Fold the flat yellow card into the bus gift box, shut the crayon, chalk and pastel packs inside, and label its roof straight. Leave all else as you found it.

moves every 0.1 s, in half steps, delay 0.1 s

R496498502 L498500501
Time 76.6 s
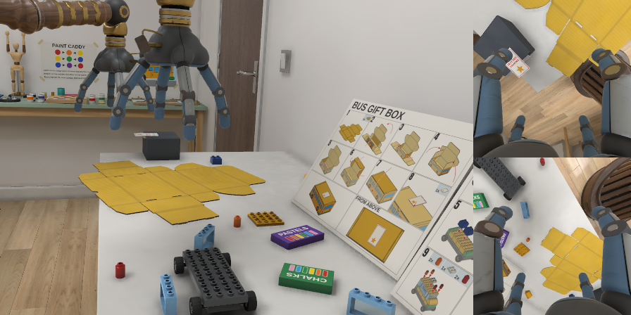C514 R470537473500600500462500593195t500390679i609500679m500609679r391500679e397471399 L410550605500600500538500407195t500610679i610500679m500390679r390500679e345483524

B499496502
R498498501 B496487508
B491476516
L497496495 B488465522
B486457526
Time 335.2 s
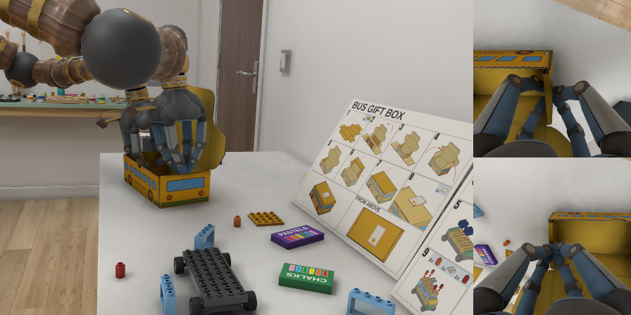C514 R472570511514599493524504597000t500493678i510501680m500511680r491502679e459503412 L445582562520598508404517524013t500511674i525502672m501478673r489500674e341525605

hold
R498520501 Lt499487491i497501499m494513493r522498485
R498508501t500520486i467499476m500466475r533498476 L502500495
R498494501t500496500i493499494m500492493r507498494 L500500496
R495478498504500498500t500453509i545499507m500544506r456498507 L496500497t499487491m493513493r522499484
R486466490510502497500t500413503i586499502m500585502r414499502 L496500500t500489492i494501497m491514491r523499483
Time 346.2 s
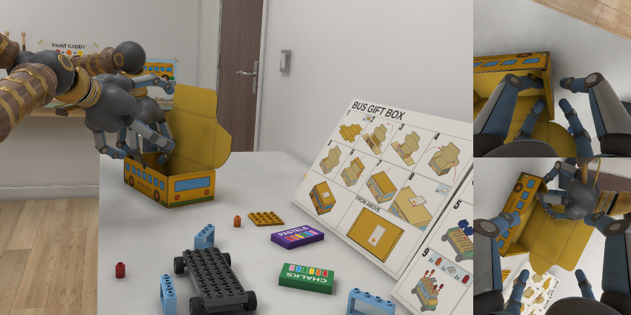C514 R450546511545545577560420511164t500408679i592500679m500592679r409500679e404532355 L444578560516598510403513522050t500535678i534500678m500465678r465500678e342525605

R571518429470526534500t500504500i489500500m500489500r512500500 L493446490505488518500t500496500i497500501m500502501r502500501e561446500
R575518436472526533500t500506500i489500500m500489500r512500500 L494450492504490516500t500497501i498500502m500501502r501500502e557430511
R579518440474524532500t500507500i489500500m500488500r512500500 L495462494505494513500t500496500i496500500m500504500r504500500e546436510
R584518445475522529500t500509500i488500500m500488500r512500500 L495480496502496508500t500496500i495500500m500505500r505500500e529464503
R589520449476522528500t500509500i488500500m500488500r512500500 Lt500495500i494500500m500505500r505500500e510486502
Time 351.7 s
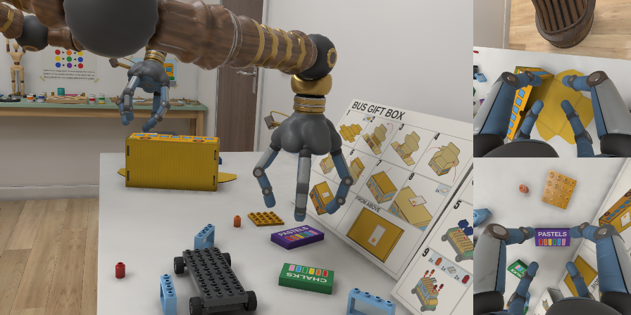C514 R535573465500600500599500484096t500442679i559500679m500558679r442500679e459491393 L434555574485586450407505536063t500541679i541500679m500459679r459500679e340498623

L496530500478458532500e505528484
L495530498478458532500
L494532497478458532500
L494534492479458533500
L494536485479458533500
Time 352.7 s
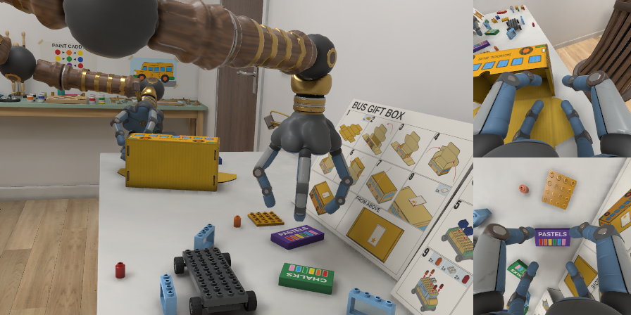C514 R535573465500600500599500484096t500442679i559500679m500558679r442500679e459491393 L433574566500549413423445469063t500541679i541500679m500459679r459500679e331521614

L496508493494490505500e496512493
hold
hold
hold
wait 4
L497506486t500496500i495500500m500504500r504500500
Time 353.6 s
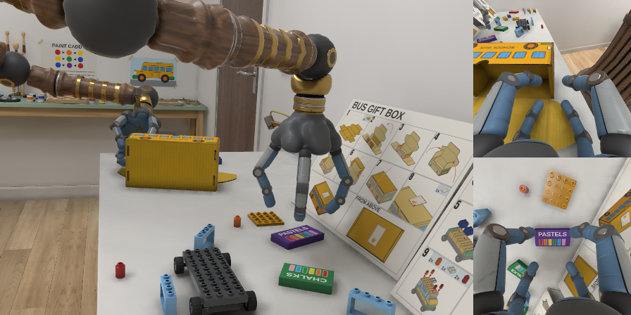C514 R535573465500600500599500484096t500442679i559500679m500558679r442500679e459491393 L433576564504545411428439466063t500541679i541500679m500459679r459500679e328525612

L498514470t500495498i493500497m500507497r506500498
L498516462t500498500i498500500m500503500r501500500
L499514464t500495500i495500500m500506500r505500500
L500514470t500490501i491500501m500509501r509500501
L500512478t500496500i496500500m500504500r504500500
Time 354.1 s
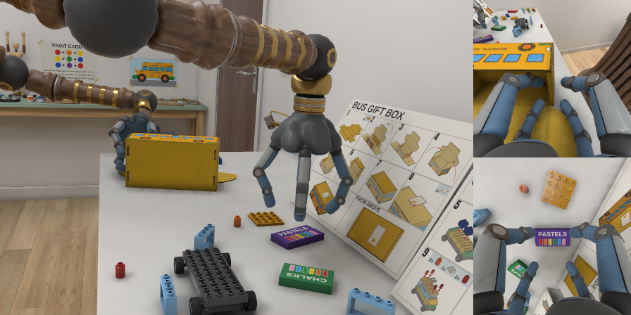C514 R535573465500600500599500484096t500442679i559500679m500558679r442500679e459491393 L433579557504545411428439466054t500537678i537500678m500464679r462500678e327529609

L498506488t500495500i495500500m500505500r505500500
Lt500495500i495500500m500505500r505500500
Lt500496500i495500500r504500500
Lt500495500i495500500m500505500r505500500
L497498499t500495500i495500500m500505500r505500500
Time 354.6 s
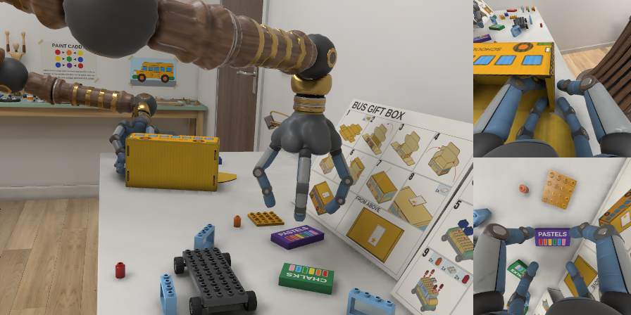C514 R535573465500600500599500484096t500442679i559500679m500558679r442500679e459491393 L433581553504545411428439466034t500527679i528500679m500473679r471500679e327530608

Li495500500m500505500
Lt500495500i495500500m500505500r505500500
Lt500495500i495500500m500506500r505500500
Lt500495500i495500500m500506500r505500500
Lt500495500i494500500m500506500r505500500
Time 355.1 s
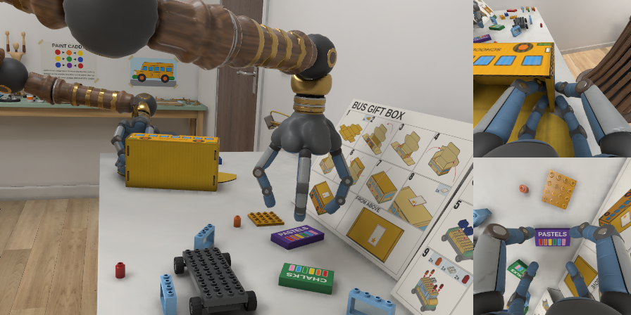C514 R535573465500600500599500484096t500442679i559500679m500558679r442500679e459491393 L433581553504545411428439466021t500520679i521500679m500480679r478500679e327530608

Lt500500499i499500499m500501499r506500499
L497496499503500501500t500497499i496500498m500505498r503500499
L496492497504500500500t500488494i484500491m500517491r514500492
L497490495511500499500t500481489i473501484m499528483r524499484
L496488493515500499500t500478486i469501479m499532478r529499480
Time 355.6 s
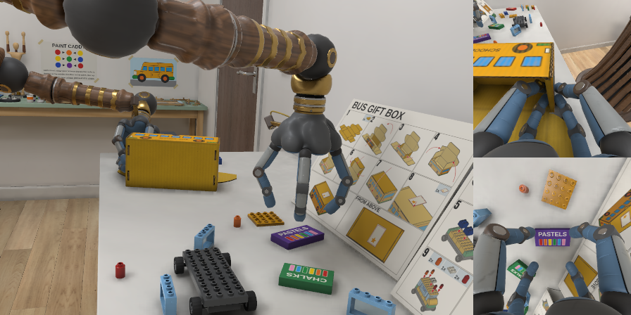C514 R535573465500600500599500484096t500442679i559500679m500558679r442500679e459491393 L433580553504547412428440465014t500517679i518499679m501483679r482501679e327530609

L497486490518500500500i471504480m497531478r524497483e501476520
L498484488522500500500i472505481r522495486
L497484486529500499500i472506481m496530479
L498482483533500499500i472507481r521494486
L501482484536504499500
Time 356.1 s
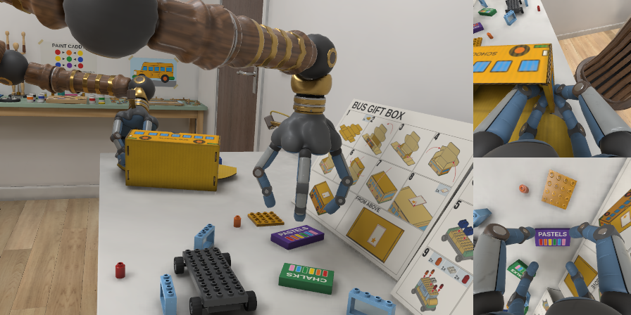C514 R535573465500600500599500484096t500442679i559500679m500558679r442500679e459491393 L433578550505564423428449454009t500514677i515497677m503485678r488503676e326523614

L504482487538506498500
L506484486541510497500i472508481m495530479r521493486e550436519
L509486486543512496500e561430513
L510488488545514495500t501481488i472509481r521491486e567432503
L509492491544518493500e568436496
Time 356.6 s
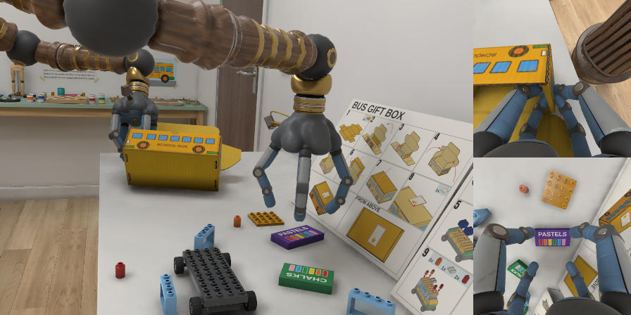C514 R535573465500600500599500484096t500442679i559500679m500558679r442500679e459491393 L435575547502588452423471443009t500514677i515497677m502485678r487503676e336507620

L511494494543520491500
L510496497545522490500t501481488i472511481m495531478r521490486
L511498499543524487500
L511502503540526486500
L508504507537526485500t501481487i472512480r520488486e546462480
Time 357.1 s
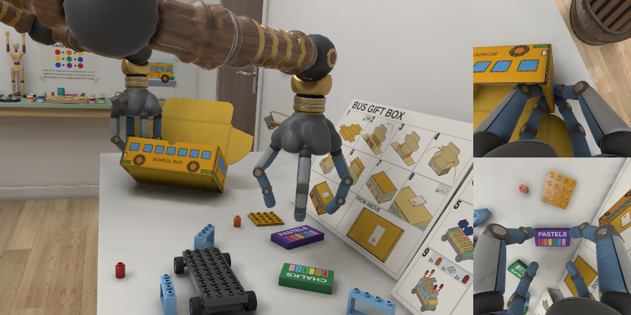C514 R535573465500600500599500484096t500442679i559500679m500558679r442500679e459491393 L439574547505600492411501454009t500514677i515497677m502485678r487503676e354491617

L509506509535526484500t501481487m494531478e536464486
L509508513530526484500t501481487i472513480
L510508515526528484500t501481488r520487487
L512508519521528484500t501481488
L513506520518526486500t501481488i472514480r520486487
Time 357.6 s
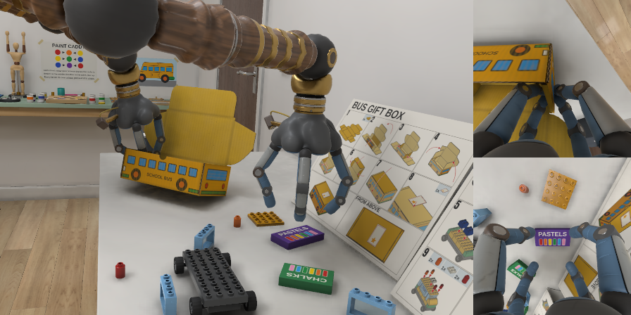C514 R535573465500600500599500484096t500442679i559500679m500558679r442500679e459491393 L443577551521596519405524482009t500514677i515497677m502485678r487503676e362483614

L513504520512524489500t502481488e498484505
L514504522509524491500t502481488m493531478r520485487
L516502521505522493500t502481488i472515480
L515500519503520496500t502481487m493531477
L515498519499518498500t502481487i472515479m492531477r519484486
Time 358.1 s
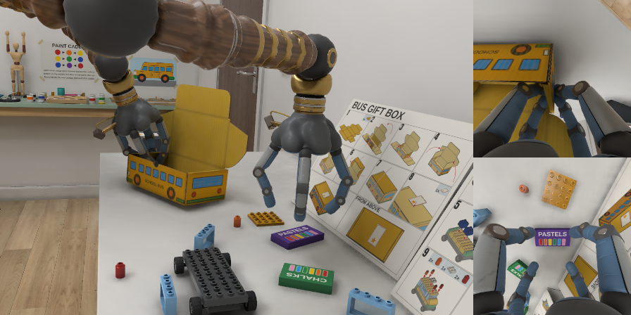C514 R535573465500600500599500484096t500442679i559500679m500558679r442500679e459491393 L448578557535591524406534509009t500514677i515497678m502485678r487502676e361479616

L512498519499516498500t502481487i472516479
L509500513500512500500t502481487
L507500510500510500500t502481488r519483487
L504500507499506498500t502480487
L500500504499504498500t502480487i472517479e502498499
